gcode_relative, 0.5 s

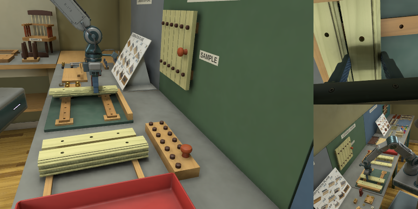R 426 300 889, 0 0 -100, 22 -98 0, 55. Base. Camera 581 -661 1212, 11 92 -38, 99 -10 5

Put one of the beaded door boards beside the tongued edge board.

G91 G1 X2.1 Y-2.1 Z-28.0 A0.0 B0.0 C0.0 S38.2
